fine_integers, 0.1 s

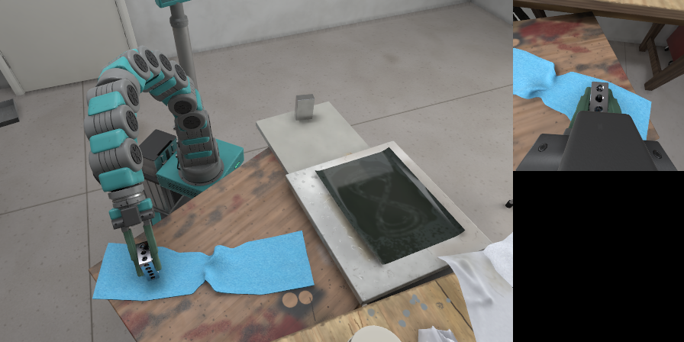R 319 -556 822, 51 -49 -71, -70 -72 -1, 25. Camera 682 -770 1508, -30 60 -74, 90 43 -1
31914,-55554,82195,24724,-10058,10232,2523

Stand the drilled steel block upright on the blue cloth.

31908,-55631,82084,24734,-10067,10219,5523
